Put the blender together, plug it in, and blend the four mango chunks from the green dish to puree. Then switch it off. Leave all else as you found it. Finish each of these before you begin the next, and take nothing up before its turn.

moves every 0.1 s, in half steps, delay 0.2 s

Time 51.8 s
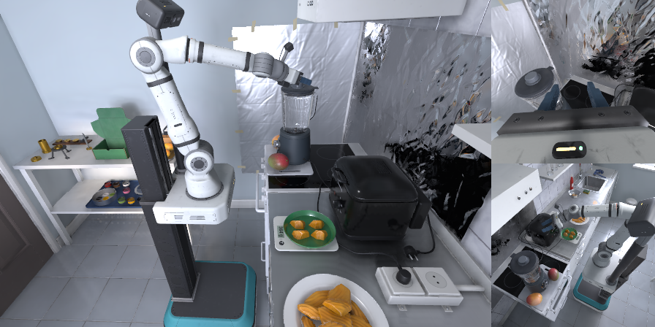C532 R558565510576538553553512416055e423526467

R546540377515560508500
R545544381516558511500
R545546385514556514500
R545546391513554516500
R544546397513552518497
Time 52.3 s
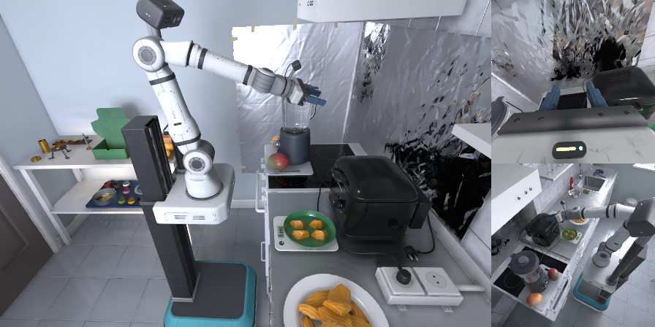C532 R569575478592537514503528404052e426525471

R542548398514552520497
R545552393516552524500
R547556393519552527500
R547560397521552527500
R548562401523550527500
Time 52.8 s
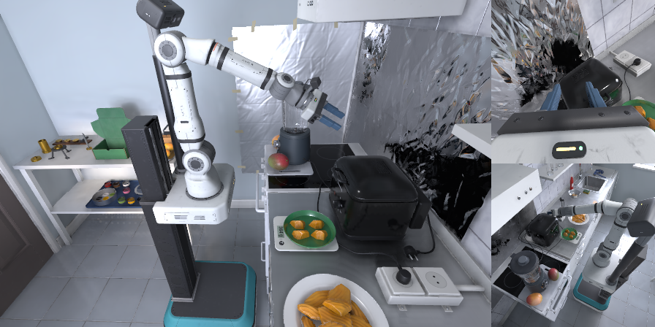C532 R580587450582553478455536418049e445523471

R550564402527546526500
R551566406529542526500
R552568410530540523500
R553568416532536519500
R553568420531532517500
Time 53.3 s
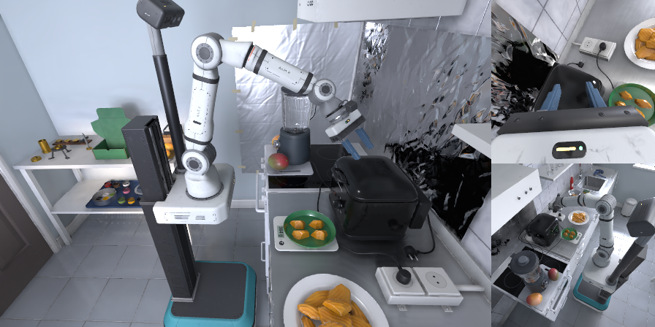C532 R592603424553577463418534454049e476526464

R556570426533526513500
R559574429532522511500
R562578435532518507500
R565580440531514503500
R565582453529510501500
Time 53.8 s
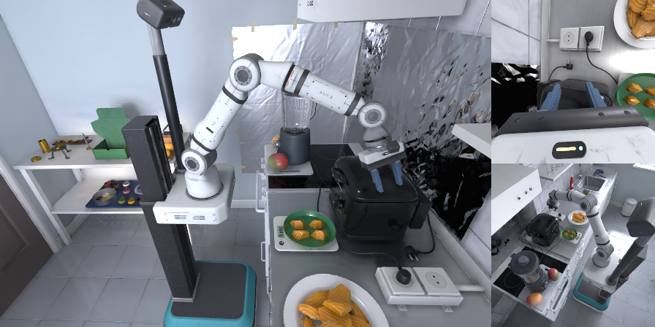C532 R607622403531592477405529489049e505542449

R565584465524506500500
R554580481518504499500
R533568492510502498500
R514542500504500497500
hold
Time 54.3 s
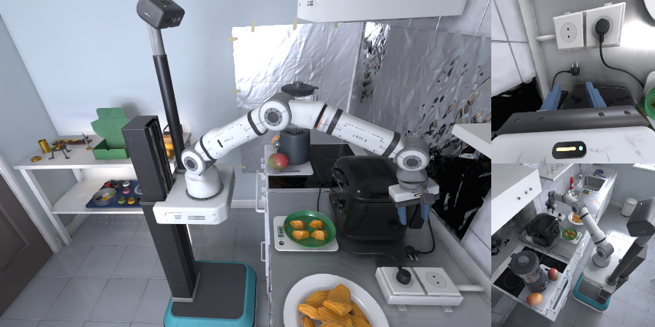C532 R623644392527596497404527504049e525568433

hold
hold
hold
hold
R506528501502498500497
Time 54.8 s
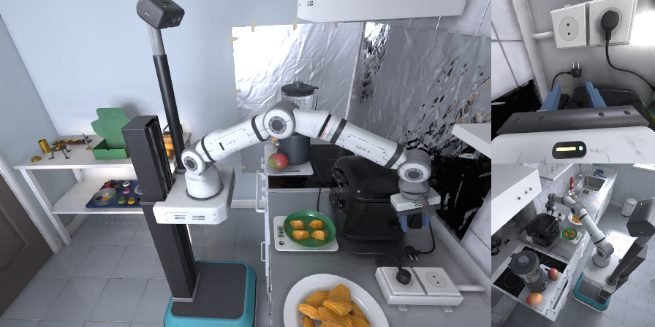C532 R625650392528596499404528505049e527572432

R513560504504498501496
R517586507507498503500
R520592509508496501500
R518592509508496501500
R517586507
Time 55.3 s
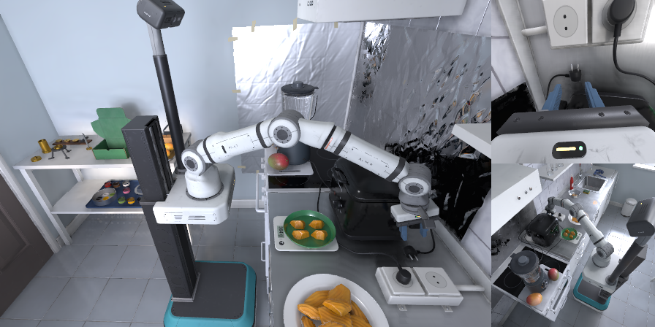C532 R628663393527596502404527504045e530578431

R517570507
R513550506
R507526503
R502508500
hold
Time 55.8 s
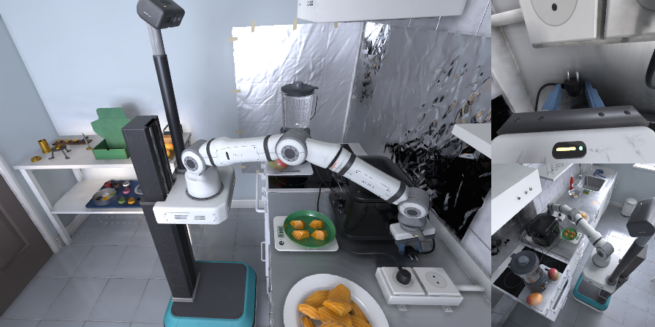C532 R631681395526596506404526504045e536594429

R500498500502500500497
hold
hold
hold
R498500500500500500497
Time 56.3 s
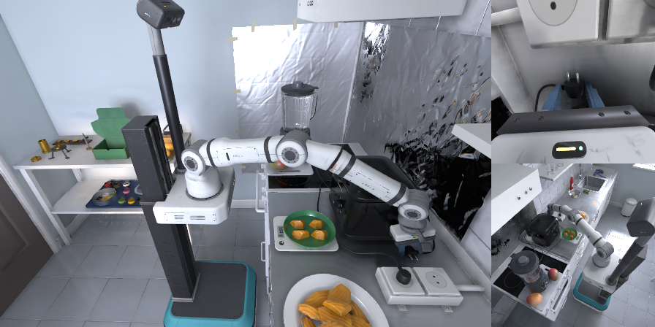C532 R632682395527596506404526504042e536595429

hold
R500500500500500500497
R500500500
R500500500500500500497
hold
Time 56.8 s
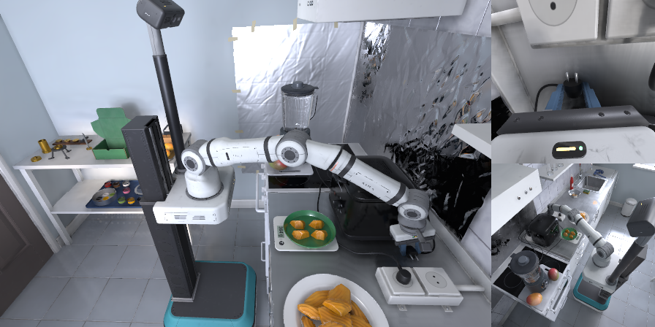C532 R632682395527596506404527504036e536595428

R500502500500500500497
hold
R500502500498500502497
hold
R500502500500498500497
hold
R500502500500500500500
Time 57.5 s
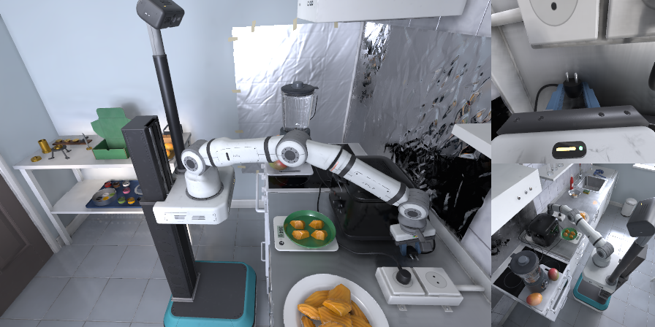C532 R632681394526596506404526504035e536595429

hold
hold
R496470501
R491438497502504500500
R489420484507522495500
R487428470516542489500
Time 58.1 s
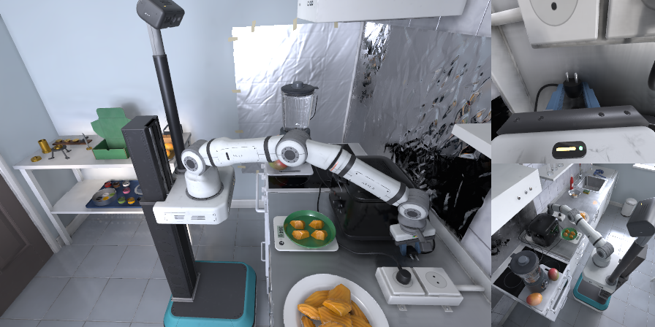C532 R632680395526596506404526503035e536594429

R487446460522556486500
R489460457524562484500
R489468457524566484500
R489472457524566484500
R489476457524564484500
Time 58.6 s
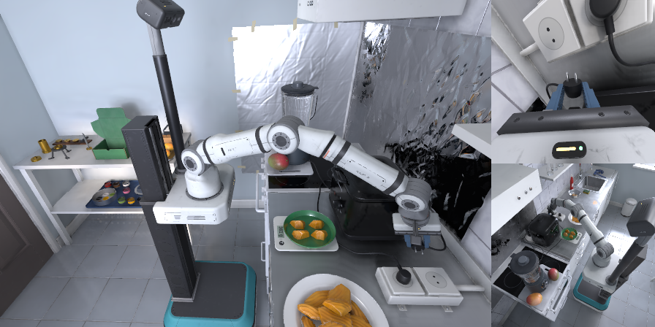C532 R629664387538592507415532542035e528580426

R491478457524564484500
R490480455524566484500
R488480453524566484500
R486482454523566482500
R485482450523566482500
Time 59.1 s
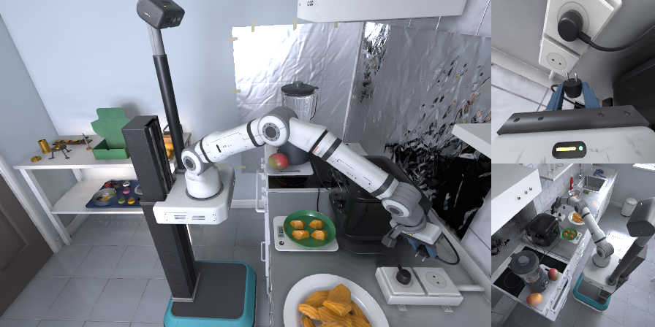C532 R626658376553585498460527588035e522572423

R484486444524566484500
R484492440524562484500
R485508448518552487500
R487524462512540490500
R493520481507522495500
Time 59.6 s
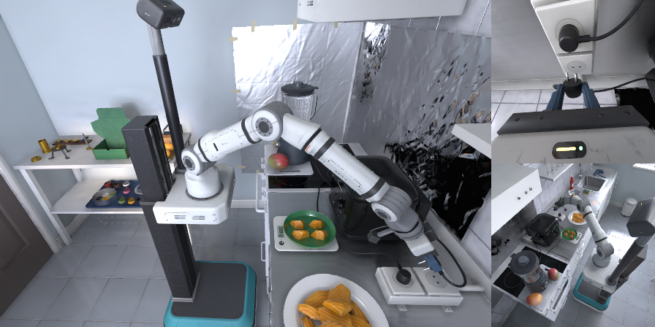C532 R622654362560578482520508598035e518568421

R497508492
hold
hold
hold
R498516502
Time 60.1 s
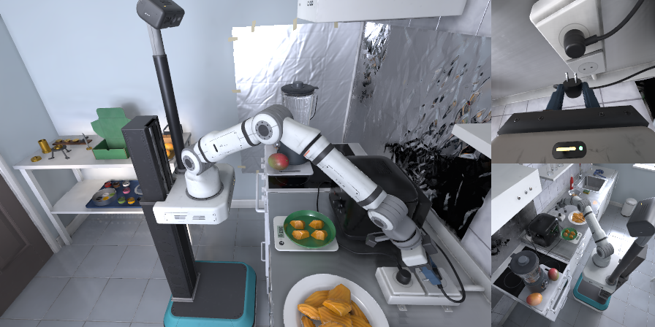C532 R620657357560577476537500593035e518570420

R498532502
R498542502
R498538502
R493522505
R487506506
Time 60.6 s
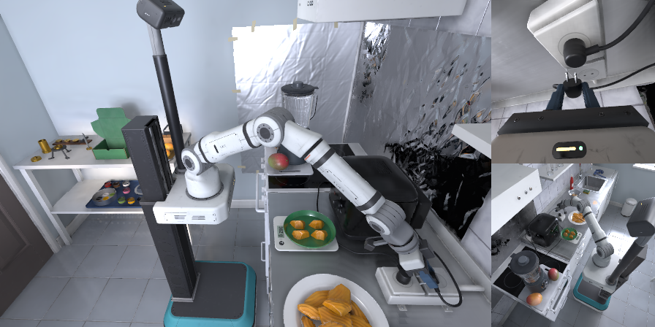C532 R620663357560577476537500593035e519572419

R487494504
R488488504
R488486504
R485486507
R481486507
